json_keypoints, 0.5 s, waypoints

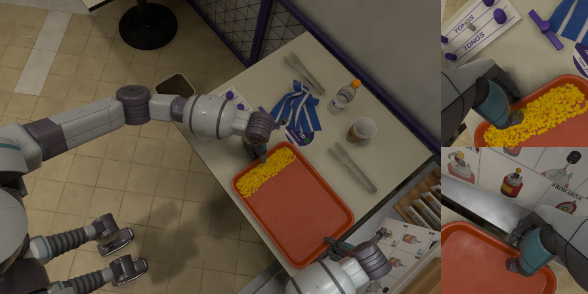R 880 -427 790, -8 57 -82, 10 -81 -58, 32, tips 21 31 153, 34 84 154, 9 84 154. L 826 -5 793, 6 -58 -81, 9 -81 58, 32, tips 21 -32 153, 33 -84 155, 9 -84 155. Base. Camera 488 -218 1884, 19 28 -94, 87 -49 3
{"right": {"points": [889.3, -495.7, 888.1, 877.2, -405.9, 805.2, 882.4, -448.5, 774.9], "thumb": [21.5, 31.5, 153.3], "index": [33.6, 84.4, 154.2], "middle": [9.3, 84.3, 154.2]}, "left": {"points": [818.6, 64.2, 890.8, 828.1, -26.2, 808.2, 823.2, 16.1, 777.9], "thumb": [21.1, -31.6, 153.4], "index": [33.4, -84.2, 154.5], "middle": [8.7, -84.3, 154.7]}, "base": [0.0, 0.0, 0.000]}

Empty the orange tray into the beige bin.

{"right": {"points": [889.1, -495.3, 879.8, 877.4, -405.7, 796.7, 882.6, -448.3, 766.6], "thumb": [21.6, 31.4, 153.4], "index": [33.6, 84.7, 154.8], "middle": [9.6, 84.4, 154.4]}, "left": {"points": [818.3, 64.1, 881.8, 828.2, -26.3, 799.3, 823.3, 16.2, 768.9], "thumb": [21.2, -31.4, 153.5], "index": [34.1, -84.6, 154.9], "middle": [8.7, -84.5, 154.7]}, "base": [0.1, 0.0, 0.000]}
